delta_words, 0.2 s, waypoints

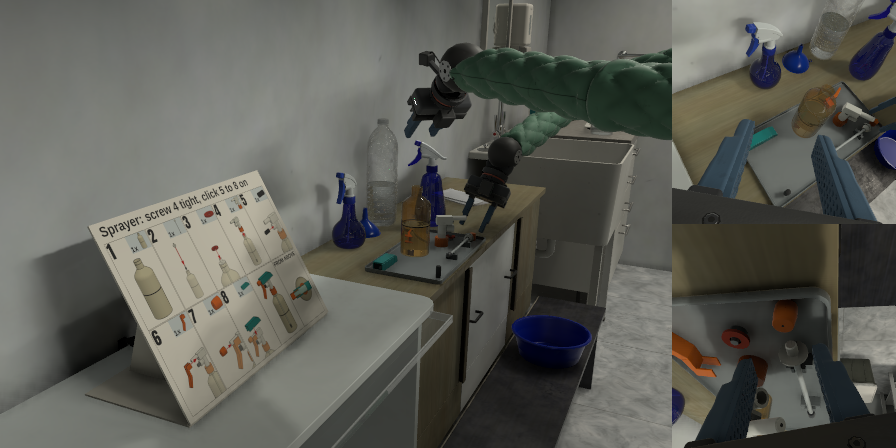R 362 482 1677, -42 85 -31, 85 26 -46, 44. L 178 193 1372, -25 64 72, 94 0 33, 46. Base. Camera 535, 0 28 96, 100 0 0

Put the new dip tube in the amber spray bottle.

R right 0 tipaway 0 L right 1 tipaway 0 B500500500
